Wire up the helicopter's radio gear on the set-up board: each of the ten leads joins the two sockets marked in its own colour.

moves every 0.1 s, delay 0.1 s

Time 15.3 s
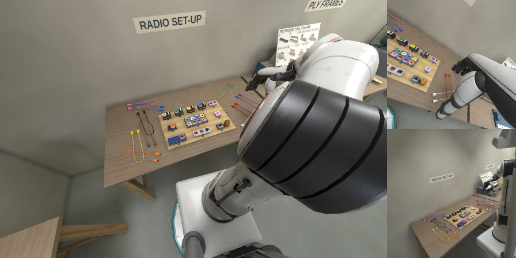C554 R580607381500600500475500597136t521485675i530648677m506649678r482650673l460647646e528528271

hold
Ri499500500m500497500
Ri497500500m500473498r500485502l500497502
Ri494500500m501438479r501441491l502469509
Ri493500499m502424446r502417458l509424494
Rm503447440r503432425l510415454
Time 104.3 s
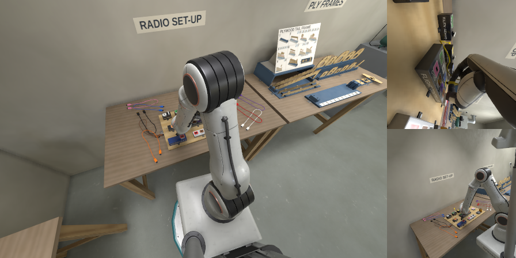C554 R518665408575558534467487594000t524555654i527577656m509563590r486561580l469559573e510539311

R500497497
R499499495
R498500497
R499502499
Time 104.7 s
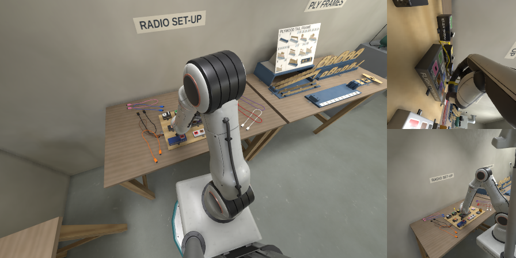C554 R518665406574558534467487594000t524555654i527577656m509563590r486561580l469559573e510538310

R500504499
R501504499
hold
hold
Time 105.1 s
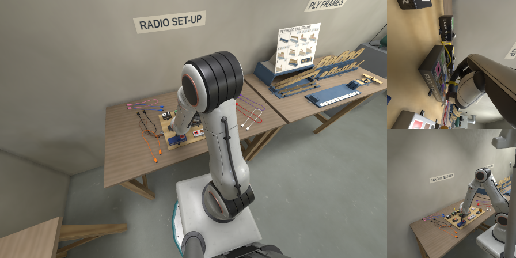C554 R518666407574558534467487594000t523555654i527577656m509563590r486561580l469559573e510539312

R501500499
R500498499
R500496499
R501495500
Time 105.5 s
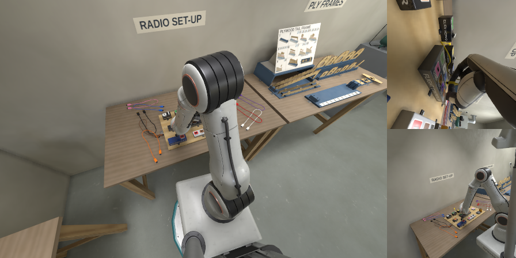C554 R518666406574558534468487594000t524555654i527577656m509563590r486561580l469559573e510539311

R504496503
R505499505
R504501503
R502502501
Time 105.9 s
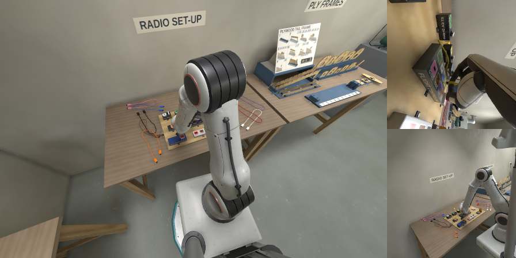C554 R519665408575558534467487594000t524555654i527577656m509563590r486561580l469559573e511538311

R501503499
R501504499
R501503499
hold
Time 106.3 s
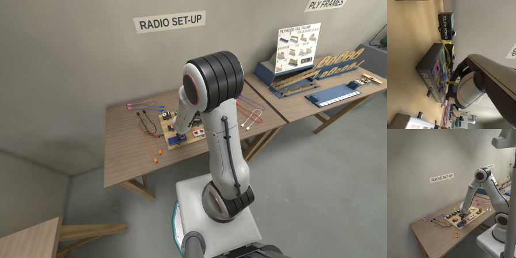C554 R519666408575558534468487594000t524555654i527577656m509563590r486561580l469559573e510539312

hold
R502500500497503504500
R503500501495505507500
R503500500495505507500
R502501500498503506500
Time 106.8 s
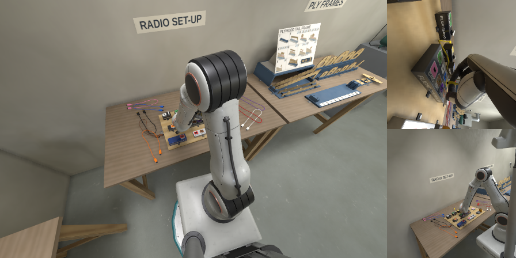C554 R519667408572564527473490596000t524555654i527577656m509563590r486561580l469559573e512538311

R501501499502498502500
R500501498505493499500
R500502498503491496500
R500502499499491495500
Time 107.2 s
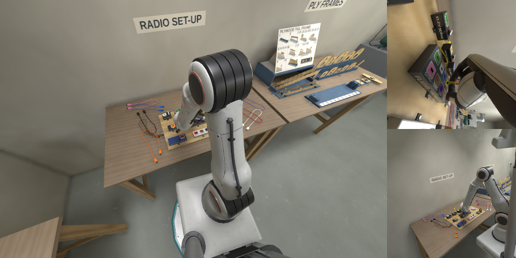C554 R519667408569565531470487595000t523555654i527577656m509564590r486561580l469559573e513537310

R500502500496495497500
R501502500495500500500
R501503499498505502500
R501504499502507502500
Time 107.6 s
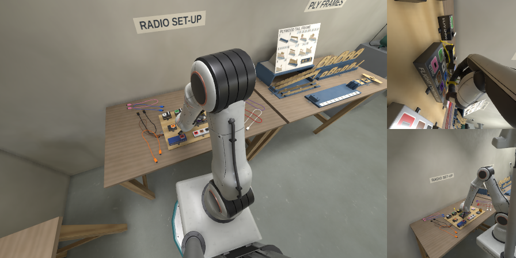C554 R519667408570564533463492593000t523555654i527577656m509563590r486561580l469559573e514537309

R501505498
R501505498501500500500
hold
hold
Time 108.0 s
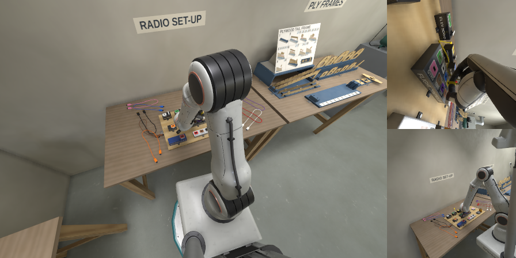C554 R519668408570565530469489594000t523555654i527577656m509563590r486561580l469559573e513538311

hold
Rt504520489i503482489m500500501r500499500
Rt503510495i501491495m500499506r500499502l500500503
Rt502499500i499501500m500499508r500498507l502496507
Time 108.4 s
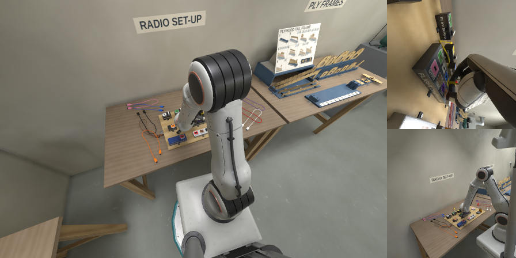C554 R519668408570565531469489594000t523555654i527577656m509563590r486561580l469559573e513538311

Rt501495501i499505501m499499514r500497508l502495508
Ri499505501r500498505l501498508
Rt502495501i499504501r500500503l500500505
R501500499r500500503
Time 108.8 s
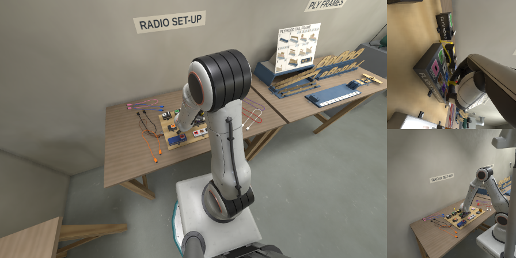C554 R519668408570565531469489594000t523552654i525583657m509561604r486558588l470555582e513538311

R500497499t503496502i500501500l501500502
R500493499498499501500i500499500m500501502r500500503
R500489500495498503500r500500503
R501488500492498505500t499500500m500500501r500499502
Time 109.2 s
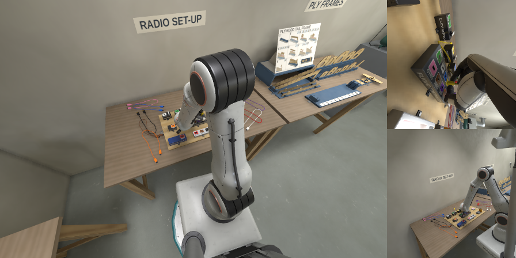C554 R519666408568567529467493594004t526548655i525584657m509562606r486558592l470555585e515536307

R500489500490498506500t499502499
R500492500492498506500m500500499
hold
hold
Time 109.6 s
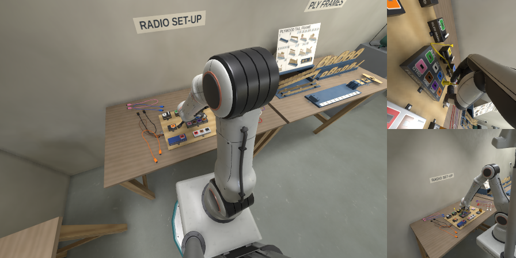C554 R518664408563574523465500594002t525550655i525584657m509562605r486557593l470555585e520533302

R500499499
hold
R501500500t500504500i501494499
R503502502
R503502502t500504500i501495500
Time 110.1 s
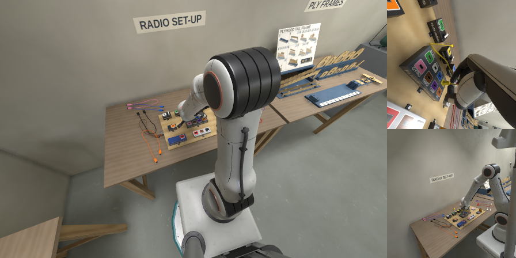C554 R518664408563574523465500594000t525553655i526579657m509562605r486557593l470555585e520533303

Rt499503500i500495500
Rt500503498i500496498l500500499
Rt501512494i502488493m500500496r500500497l500500497
R500501498t503521489i504480487m500500495r500500496l501500496
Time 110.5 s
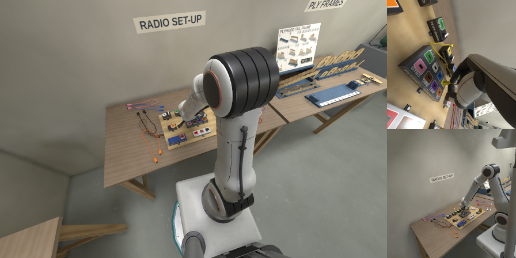C554 R519664408563574523465500594000t524555654i526577656m509562604r486557593l470555584e520533303

R499501497t504523487i505478486m500500495r500500496l501501496
R499503497t503522488m500500495r500500496l501501496
R499506498m500500496r500500496l501501496
R499508498m500500496r500501496
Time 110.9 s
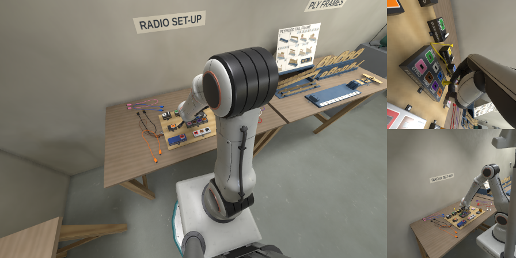C554 R518665408563574524465500594000t523556654i526577657m509562597r486557587l470557578e519534303

R500509497m500500496r500501496l500501497
R500509497
R500509498t505522488m500500496r499501496l500501497
R500507498
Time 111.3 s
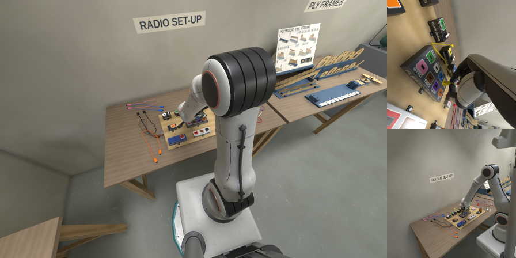C554 R518665408563574524465499594000t522556654i526578657m509562593r487558583l470558575e519534304

R500502498m500501497r499502498l500501498
R500500498
Rm500502498r500502499l500501499
hold
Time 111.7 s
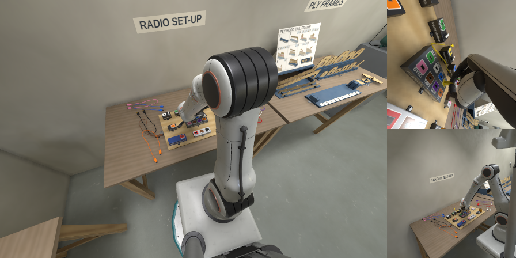C554 R518665408563574523465500594000t523556654i526578657m509564589r486560580l469559573e519534303

hold
R500499499t504518490i504480488r499501499l500500499
R500498499t503514493i503484491r499502498
Rt503510495i502488493
Rt502509496i501490495r500501499
R500498499t501507496i500491495
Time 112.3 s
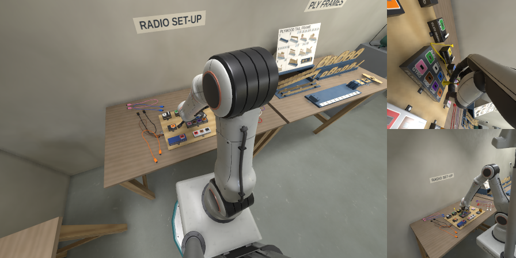C554 R518664408563574523465500594000t524556654i528577657m509564589r485562579l468559572e519533303

R500497499t501506497i501492496
R500497499i501493496
Rt501505498i501494497
hold
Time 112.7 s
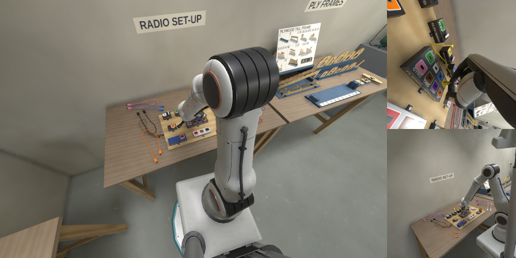C554 R518664408563574523465500594000t525555655i526577657m509564589r486562579l468559572e519533302

hold
Rt500503498i501496498m500499502r500499501l501499501
Rt500498499i500502499m500497505r500497506l501498505
R499498499t499493500i499508499m500500509r500497511l502497510
R498498498t500491500i499510499m500499509r500498508l501498506
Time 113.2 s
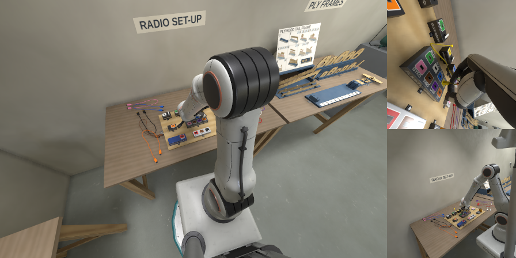C554 R518664408563574523465500594000t525553655i526579657m509562592r486559583l469557575e519533302

R494497496t500493500
R489493495t500497500m500500503r500500503l500500502
R484486493m500500503
R483480493m500500503r500500503l501500502
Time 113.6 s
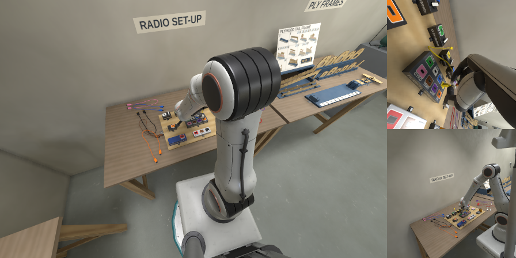C554 R513660406563574523465500594008t524545655i525588656m509562601r486558591l469556582e519532299

R489477496502500503500m499500503r500499502l501500502
R496477501505501508500m499500503r500499502
R501478505507503517500m500500503l500500502
R502479508508505526500m500500502r500500501
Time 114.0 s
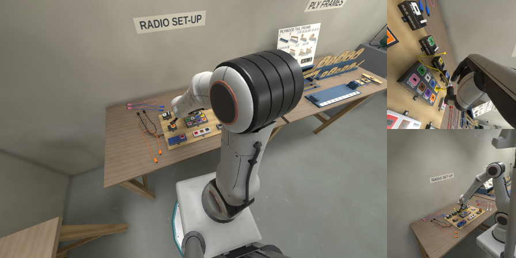C554 R509651406553580528468489594008t524546655i525588656m509562604r486557593l470556584e524530290

R502483509506506530500
R501487510504506529500
R500489512501507528500
R499492513498507527500
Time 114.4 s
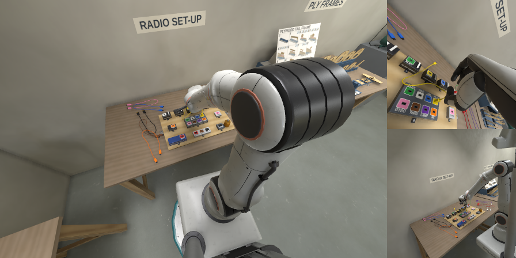C554 R507646411516594529486473595008t524546655i525588656m509562605r486557594l469556585e528529284

R499493514495507526500
R499494513493507523500
R499495509495505516500
R499497504
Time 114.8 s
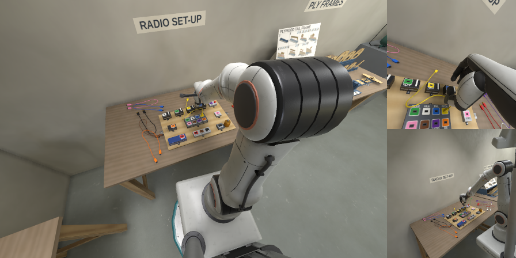C554 R505644416488597521503479598008t524546655i525588656m509562605r486557594l469556585e529529287

hold
hold
R501499499500500500500
hold
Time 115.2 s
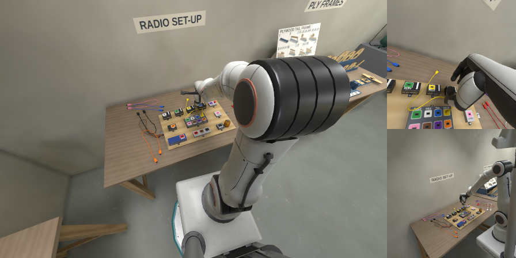C554 R504643417485597521504480598008t524546655i525588656m509562605r486557594l469556585e529529288

hold
R499498503498501505500
R499498507496503510500
R500499509492505513500
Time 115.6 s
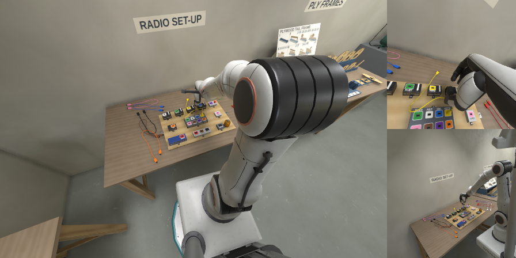C554 R504643418481596519506482598008t524546655i525588656m509562605r486557594l469556585e529529288

R499499510489506515500
R499498511487508516500
R498498513486508514500
R496497514485509512500
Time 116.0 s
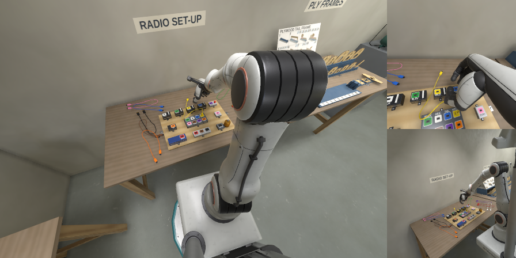C554 R502643422461592506518502598008t524546655i525588656m509562605r486557594l469556585e530531296

R496498514483510510500
R496498513483511507500
R496499513484513504500
R494499513484515500500
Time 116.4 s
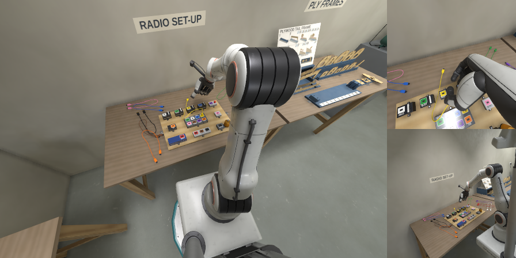C554 R498642428447584489533532589008t524546655i525588656m509562605r486557594l469556585e530535310

R494498514484516498500
R494498513486518495500
R493499512488519493500
R492500512491521490500
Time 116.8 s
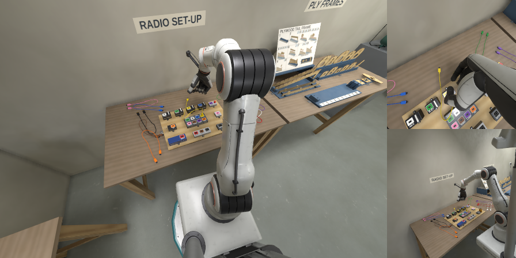C554 R496642434448584485557548567008t524546655i525588656m509562605r486557594l470556585e526541320

R491501511492523488500
R490502510495524487500
R490504510498525485500
R489508509501525484500
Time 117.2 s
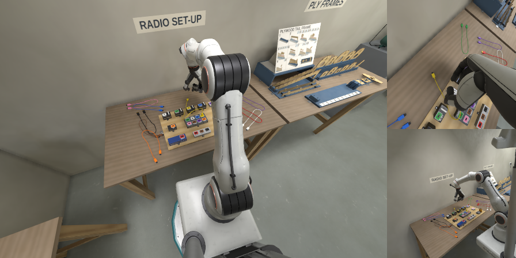C554 R493643438459591493582540540008t524546655i525588656m509562605r486557594l470556585e520546326

R488512509504526482500
R489517508507526482500
R489523506509524482500
R491530505507518485500
